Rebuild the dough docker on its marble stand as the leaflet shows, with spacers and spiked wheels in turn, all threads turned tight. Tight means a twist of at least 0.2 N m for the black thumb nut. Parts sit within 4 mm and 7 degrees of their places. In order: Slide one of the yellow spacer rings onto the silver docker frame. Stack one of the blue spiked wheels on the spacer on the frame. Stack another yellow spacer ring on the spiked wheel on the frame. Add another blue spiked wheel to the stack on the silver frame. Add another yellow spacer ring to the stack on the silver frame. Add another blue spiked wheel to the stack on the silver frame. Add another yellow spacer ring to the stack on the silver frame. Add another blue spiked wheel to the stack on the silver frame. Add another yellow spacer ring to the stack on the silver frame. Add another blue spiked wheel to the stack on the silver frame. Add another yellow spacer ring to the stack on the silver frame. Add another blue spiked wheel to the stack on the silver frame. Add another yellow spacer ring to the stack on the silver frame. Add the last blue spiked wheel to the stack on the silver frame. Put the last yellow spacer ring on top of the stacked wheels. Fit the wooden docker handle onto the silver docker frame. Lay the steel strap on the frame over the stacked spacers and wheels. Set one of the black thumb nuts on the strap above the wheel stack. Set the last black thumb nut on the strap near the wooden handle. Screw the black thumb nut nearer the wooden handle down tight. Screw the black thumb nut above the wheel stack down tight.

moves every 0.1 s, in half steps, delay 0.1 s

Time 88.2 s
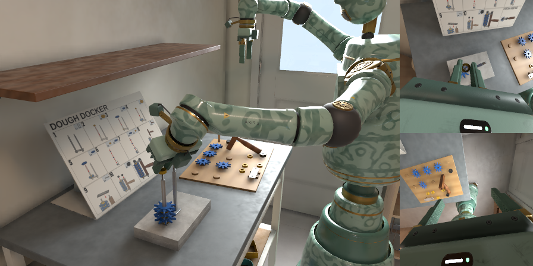C521 R547549588499600500536500593110e611503621 L475590426461577551579500561019e569554402

L502510500
L500510500
L500510498
L502510500
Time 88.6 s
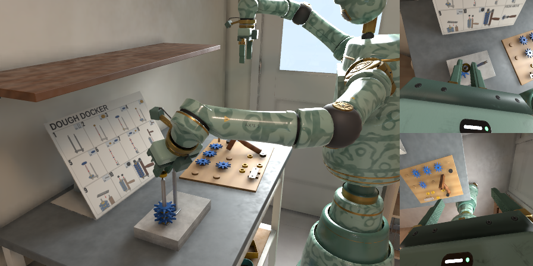C521 R547549588499600500536500593110e611503621 L475593426461577551579500561019e569554402

L502510500
L502510500
L500510500
L500510500
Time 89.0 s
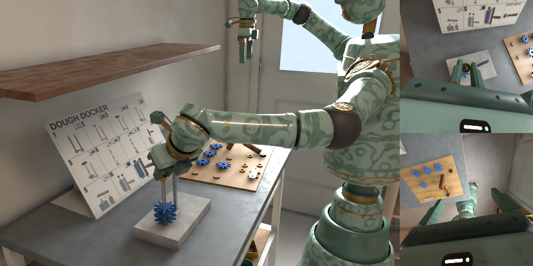C521 R547549588499600500536500593110e611503621 L475595426461577551579500561019e569555402

L500508500
hold
hold
hold
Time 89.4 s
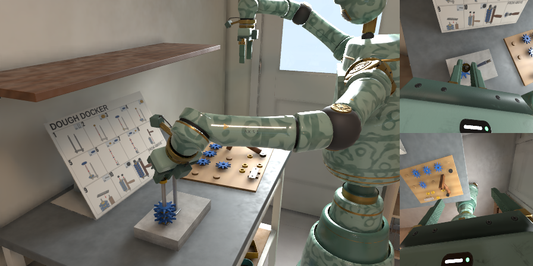C521 R547549588499600500536500593110e611503621 L475597426461577551579500561019e569555402

L502506500
L502518500
L502536500
L500550500
L500558500
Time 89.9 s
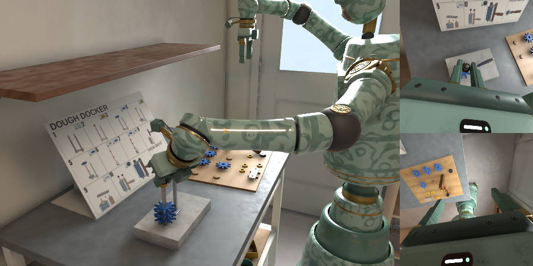C521 R547549588499600500536500593110e611503621 L475602426461577551579500561019e569557402

L500556498
L502542499
L502526500
L502514500
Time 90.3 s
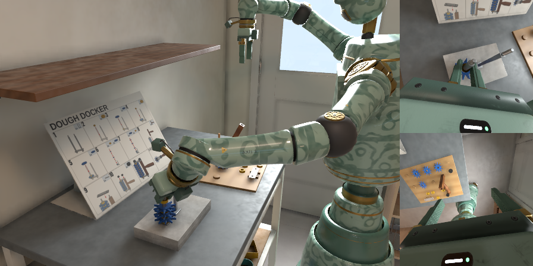C521 R547549588499600500536500593110e611503621 L475612426461577551579500561019e568560403

L500506500500500500510
hold
hold
hold
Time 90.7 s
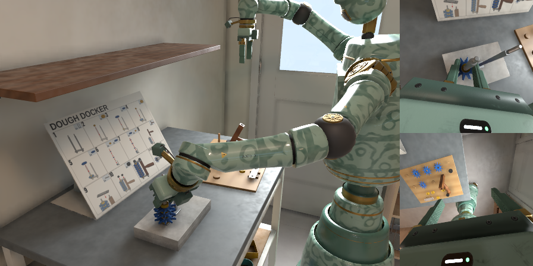C521 R547549588499600500536500593110e611503621 L475614426461577551579500561029e568561404

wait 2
L506490493
L513478487500502500500
L529456480500508500500
L544444479500512500537
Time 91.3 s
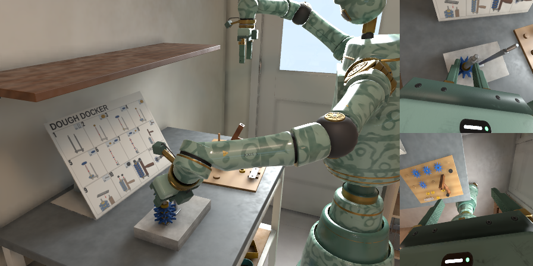C521 R547549588499600500536500593110e611503621 L476611424462577551580500560029e570558401

L565446505500516500500
L581462539500518500500
L582484572500518500500
L574502589502518499500
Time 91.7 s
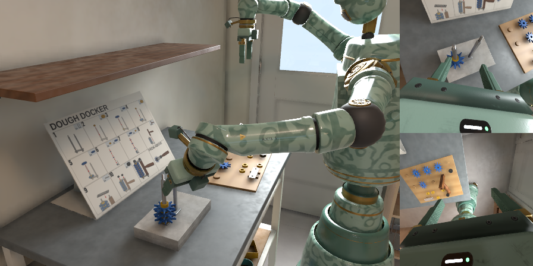C521 R547549588499600500536500593110e611503621 L492601430467577555586501550066e581546394

L558514602502520499500
L547518607500526498500
L538520611500530498500
L531518614502534499500
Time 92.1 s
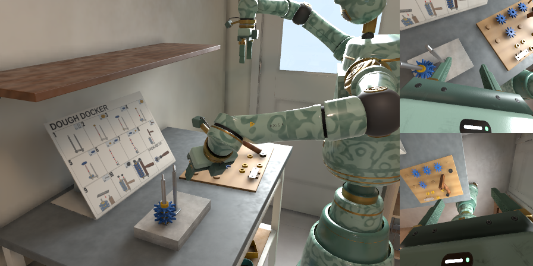C521 R547549588499600500536500593110e611503621 L501604449476577559593500537066e581547394

L523518614502536500500
L517518613500536500500e446558537
L513520614500538500500
L509518613500538500500
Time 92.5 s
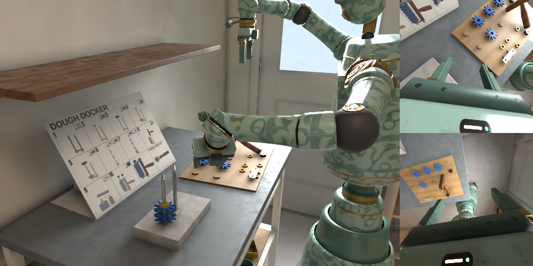C521 R547549588499600500536500593110e611503621 L506608475494577564600500509066e571559401

L509522613500538500500
L507520610500538500500
L507520610500536500500
L507520610500536500500
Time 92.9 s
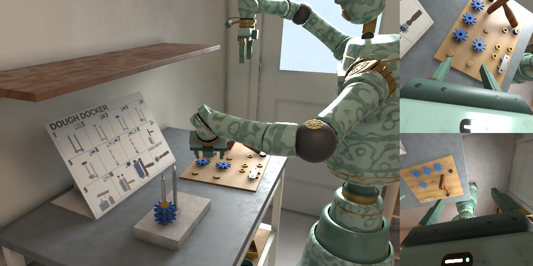C521 R547549588499600500536500593110e611503621 L507612496510577563599500485066e557570417

L507520610500534500500
L507518610500532500500
L507518610500530500500
L508520609500530502500
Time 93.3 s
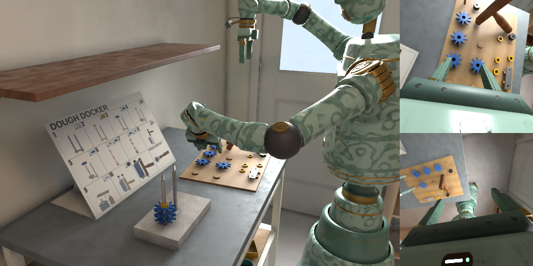C521 R547549588499600500536500593110e611503621 L509617522528576558591499458066e547575440

L506522598501528502500
L504524581501524502500
L502524552500518500500
L502522525500514500500
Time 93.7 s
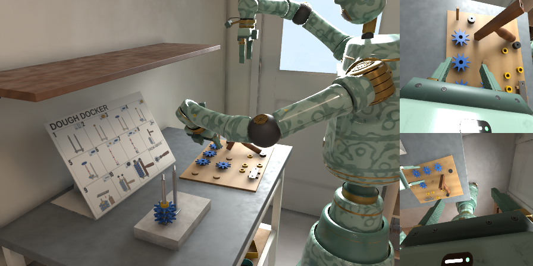C521 R547549588499600500536500593110e611503621 L510621538537576553582500443066e543577461

L501514506
hold
L500500500
hold
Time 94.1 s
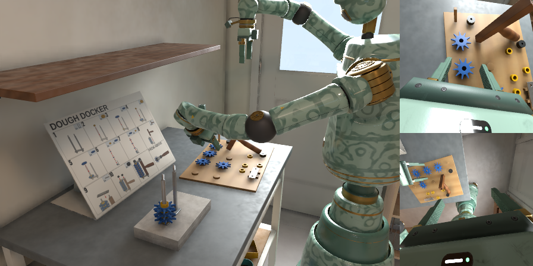C521 R547549588499600500536500593110e611503621 L510624540539576551580500440066e543577463

hold
hold
hold
hold
L502508500
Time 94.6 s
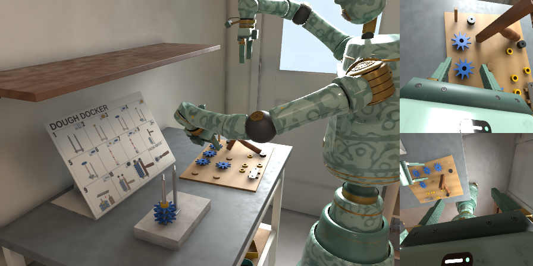C521 R547549588499600500536500593110e611503621 L510624540539576551580500440066e543577463

L502518500500502500500
L501530502
L500534502
L500532500
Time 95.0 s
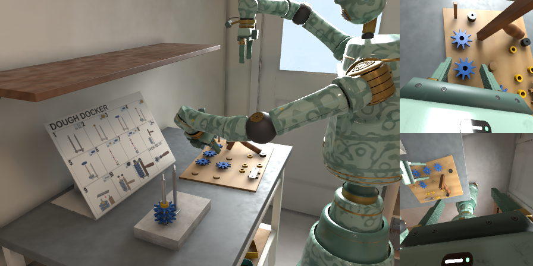C521 R547549588499600500536500593110e611503621 L510630541540576551579500439066e544579466

L500522500500500502500
L502510500
hold
hold
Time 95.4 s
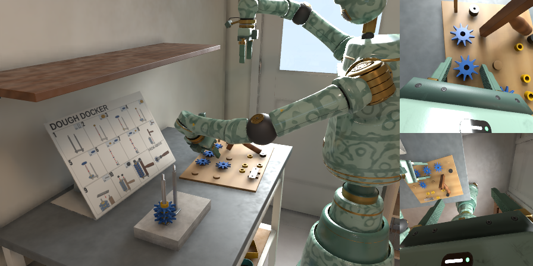C521 R547549588499600500536500593110e611503621 L510632541539577551579500439066e544580467

L500502498500500500481
hold
hold
hold
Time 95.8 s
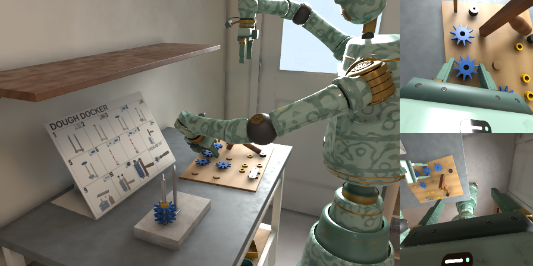C521 R547549588499600500536500593110e611503621 L510632541539576551579500439055e544580467

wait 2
L500492500500496500490
L499480494500492500500
L492462472500484500500
L484450445500478500500
L477446421500476500500
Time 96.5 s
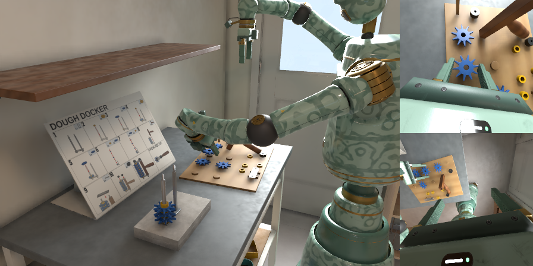C521 R547549588499600500536500593110e611503621 L508626535533577555585500448055e544579456

L473448405500478498500
L472452401500478498500
L470454399500478500500
L470454399500478500500
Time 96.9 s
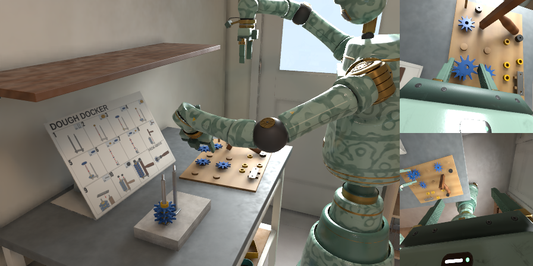C521 R547549588499600500536500593110e611503621 L503617517525577559592500461055e547574437

L470454399500476500500
L470454401500474498500
L468454398500472500500
L468454398500468500500
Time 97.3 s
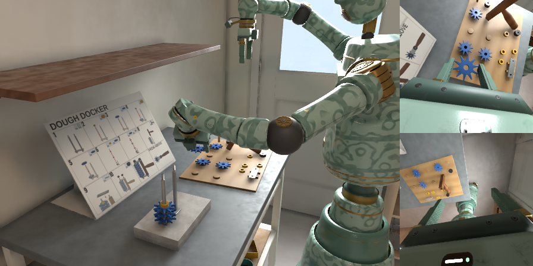C521 R547549588499600500536500593110e611503621 L496608496514577563598500478055e552567423

L468454398500466500500
L468454398500464500500
L467454396500462500500
L467458394500460500500
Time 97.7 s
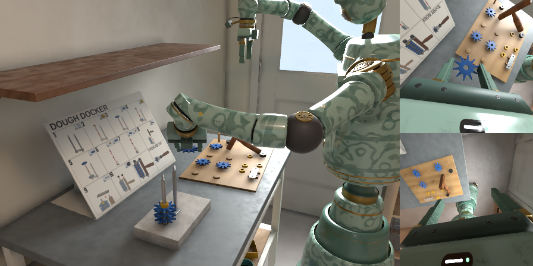C521 R547549588499600500536500593110e611503621 L489598475498577564600500503055e559561412

L467462394500460500500
L470466392500462500500
L470468390500462502500
L471476388500462502500
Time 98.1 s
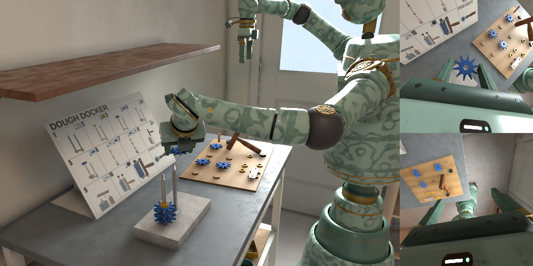C521 R547549588499600500536500593110e611503621 L481590449478576561594500534055e565556405

L472484389500464500500
L474494400498466500500
L478504417498470500500
L487514450498478501500
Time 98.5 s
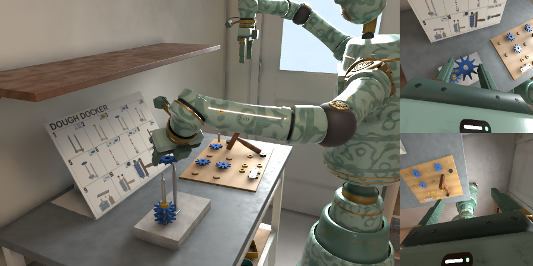C521 R547549588499600500536500593110e611503621 L476588431466577554584499554055e568554403

L495520478500486502500
L499516496
L500506500500498500500
hold
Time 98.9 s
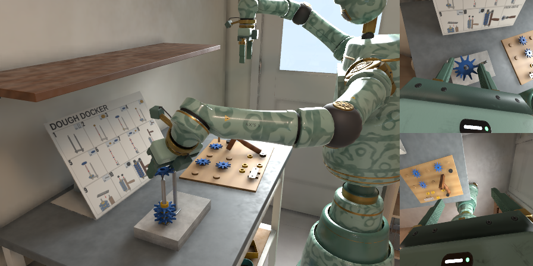C521 R547549588499600500536500593110e611503621 L475592426461576551579500561055e569554402

L502498500
hold
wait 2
L501500502
L501502502
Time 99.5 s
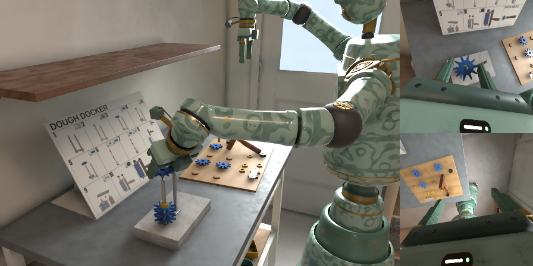C521 R547549588499600500536500593110e611503621 L475592426461577551579500561055e569554402

L502506500
L500510500
L500512500
L502512500
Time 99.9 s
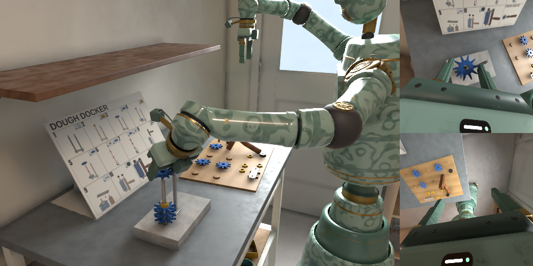C521 R547549588499600500536500593110e611503621 L475594426461577551579500561055e569554402

L502510500
L502510499
L500510500
L500510500
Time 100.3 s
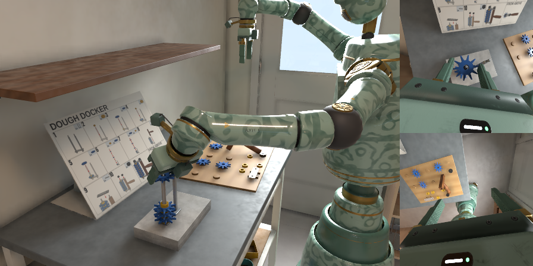C521 R547549588499600500536500593110e611503621 L475596426461576551579500561055e569555402

L500510500
L502510500
hold
hold
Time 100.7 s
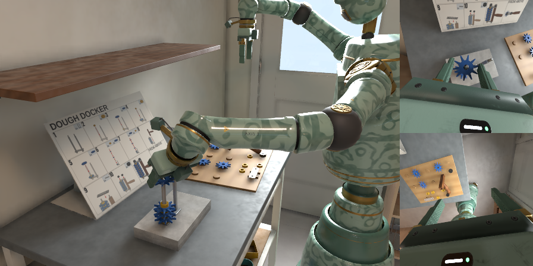C521 R547549588499600500536500593110e611503621 L475598426461577551579500561055e569555402

hold
L500506500
L500514500
L500530500
L502544500
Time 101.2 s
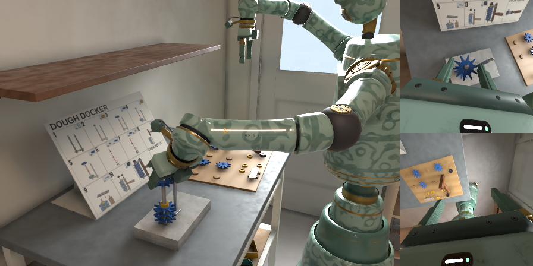C521 R547549588499600500536500593110e611503621 L475600426461576551579500561055e569556402

L502554500
L502550499
L500536498
L500522500
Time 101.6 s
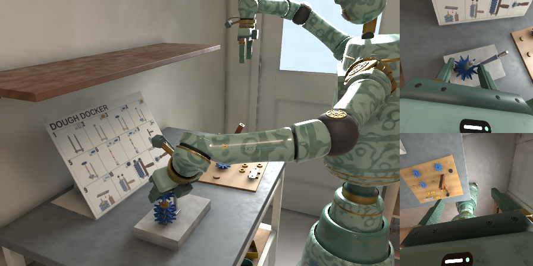C521 R547549588499600500536500593110e611503621 L475611426461576551579500561055e568560403

L502512500
L502506500500500500510
L500500500500500500508
hold
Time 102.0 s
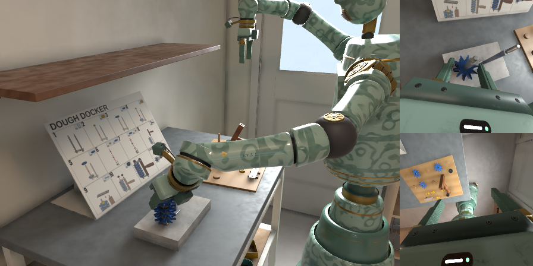C521 R547549588499600500536500593110e611503621 L475613426461577551579500561063e568560403

hold
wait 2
L508490494
L513478487500502500500
L527458480500506500500
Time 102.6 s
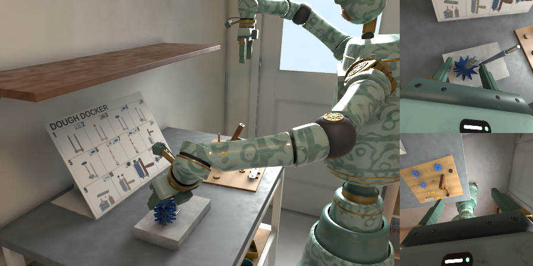C521 R547549588499600500536500593110e611503621 L476611425461577551579500561063e569559402

L542444479500510500500
L563446504500514500500
L577460539500516500469
L581484568500514500500
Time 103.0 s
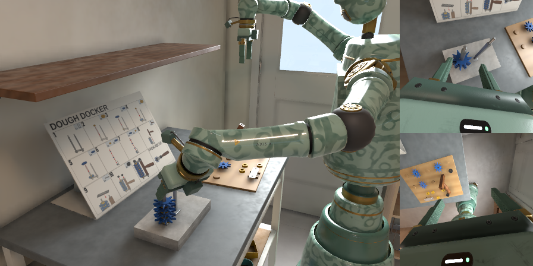C521 R547549588499600500536500593110e611503621 L487602426465577554584501554051e579549395

L577502586500514498500
L570516594502518499500
L563520599502522499500
L559526600500528498500
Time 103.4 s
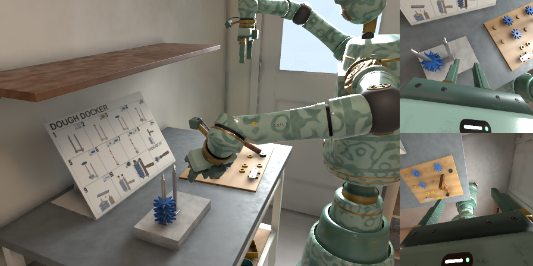C521 R547549588499600500536500593110e611503621 L500603441470577557589500546032e585542392

L556528601500536500500
L552530602502540500500
L550532602502544499500
L550530602500544498500
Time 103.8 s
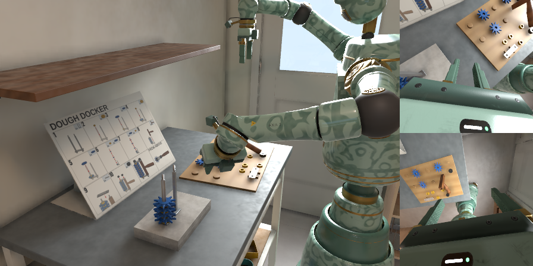C521 R547549588499600500536500593110e611503621 L511609462485577563598501522032e580549395

L552528602500542500500
L555524601500538500500e458546531
L555520599500536500500
L553516597500536500500
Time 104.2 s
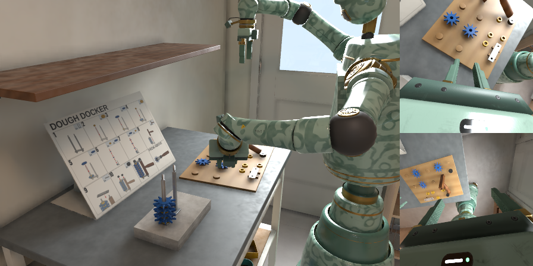C521 R547549588499600500536500593110e611503621 L524615486507577564599500489032e571559401

L555518597500534498500
L555518597500534498500
L558518596500534500500
L552520586500532500500
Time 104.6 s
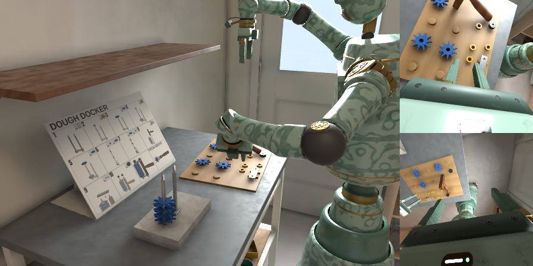C521 R547549588499600500536500593110e611503621 L536619507523577560594500465032e562570412

L543522572500528500500
L528522548500522500500
L515520524502514500500
hold
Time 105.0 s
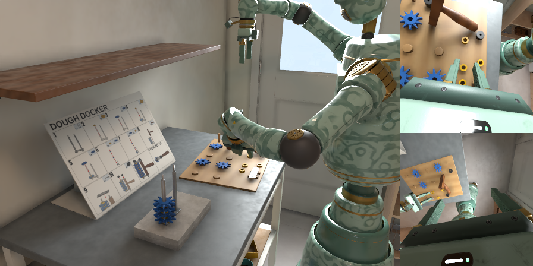C521 R547549588499600500536500593110e611503621 L542623517532577556587500451032e557577422

L504504501500502500500
hold
hold
hold
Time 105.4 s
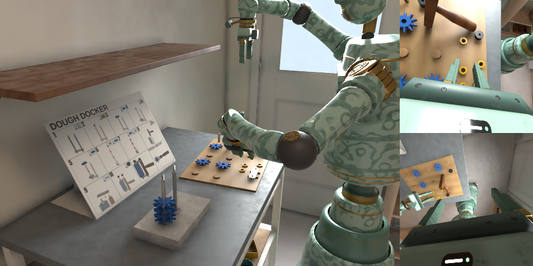C521 R547549588499600500536500593110e611503621 L542624518533577555586500449032e557577422

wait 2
L498506500
L496516499
L496528499
L499532498
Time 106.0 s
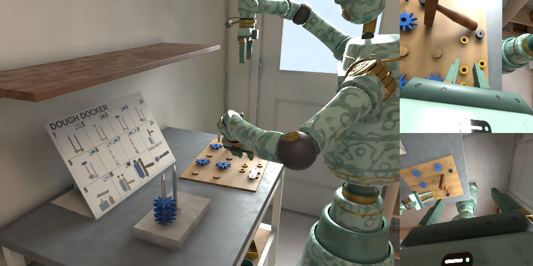C521 R547549588499600500536500593110e611503621 L542627518533577555586500449032e557578423

L500528498
L500520500
hold
L500502500
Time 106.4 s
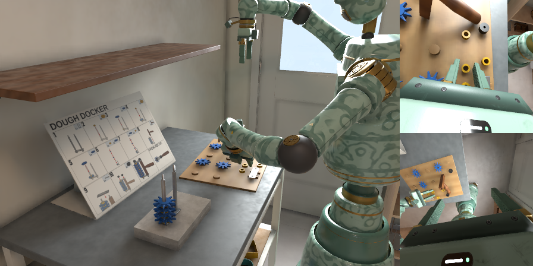C521 R547549588499600500536500593110e611503621 L541632517533577555586499449032e558580423

hold
L500500500500500500480
hold
hold
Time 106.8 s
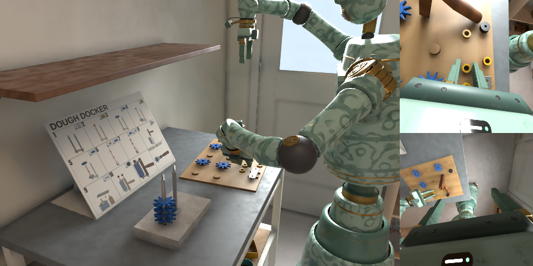C521 R547549588499600500536500593110e611503621 L541632517533577555586500449020e558580424

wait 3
L500490498500496500500
L497476495500492500500
L484460480500488502500
L472450461500484500500
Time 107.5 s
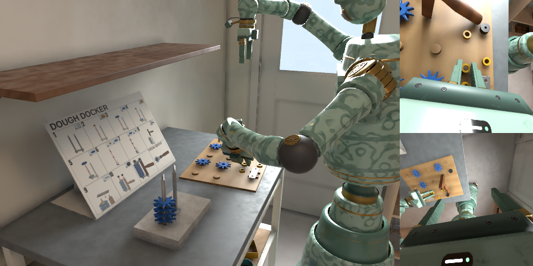C521 R547549588499600500536500593110e611503621 L541629517531577556588500452020e558578421

L458444441502482500500
L448442430502482500500
L444444423500484500500
L442446421500484500500
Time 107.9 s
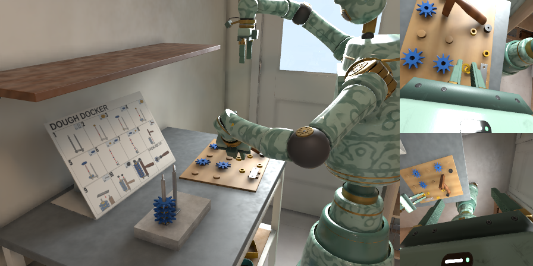C521 R547549588499600500536500593110e611503621 L531618504523576560593501464020e562568411

L442450421500482500500
L440452420500480500500
L440454420500476500500
L441454418500474500500
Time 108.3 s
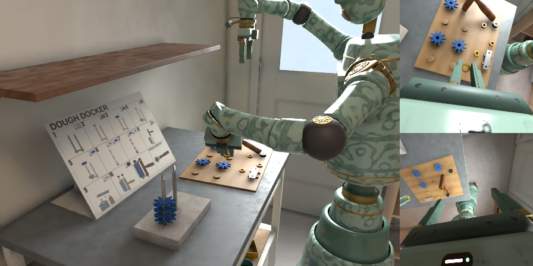C521 R547549588499600500536500593110e611503621 L519608487514576563597500477020e567561405

L439456416498470500500
L439460416500466500500
L439464416500464500500
L438464414500462500500
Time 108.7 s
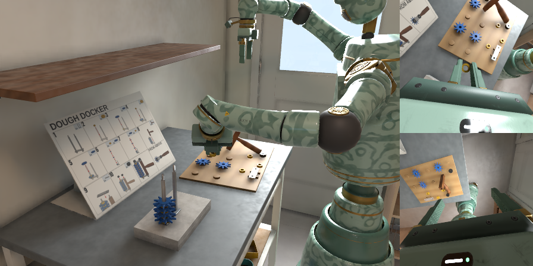C521 R547549588499600500536500593110e611503621 L506599470500576565600500499020e571555401

L438464414500462500500
L438466412498462501500
L436468411498462501500
L437470409500462502500
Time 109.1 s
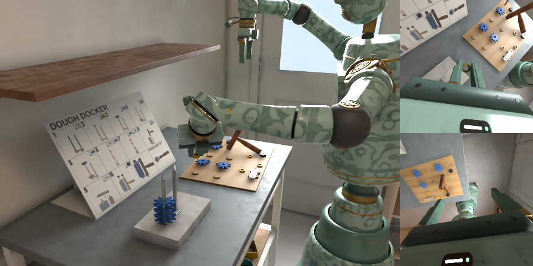C521 R547549588499600500536500593110e611503621 L492592452483577562596500526020e572552399

L437474409500464500500
L438478412498464501500
L446488422498466501500
L457500437498470501500
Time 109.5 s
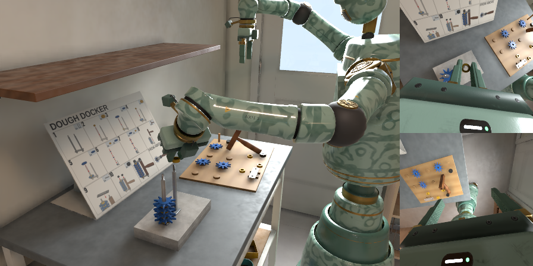C521 R547549588499600500536500593110e611503621 L479587433468576556587500550020e569553401

L474512463500480502500
L487520485500488500500
L497516497498494500500
hold
